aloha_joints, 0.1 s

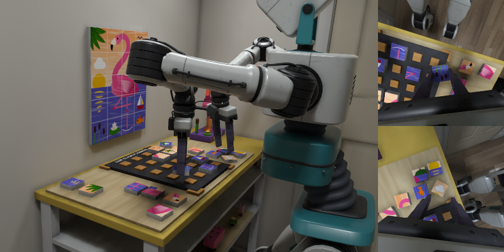R joints 111 35 -121 119 -79 77 16, 351 -186 77, -11 -18 -98, -87 49 0, 64. L joints 101 35 -109 118 93 -75 -74, 373 118 77, -1 0 -100, -42 91 1, 48. Torso joints 281. Base. Camera -92 993 455, 44 -86 -24, -88 -47 6
[1.771, 0.604, -1.894, 2.058, 1.627, -1.315, -1.292, 0.37, 1.937, 0.611, -2.110, 2.075, -1.382, 1.349, 0.281, 0.50, 0.281, 0.000, 0.000, 0.000]

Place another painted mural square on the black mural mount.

[1.757, 0.578, -1.882, 2.075, 1.612, -1.310, -1.411, 0.35, 1.935, 0.645, -2.129, 2.070, -1.369, 1.357, 0.359, 0.50, 0.281, 0.000, 0.000, 0.000]
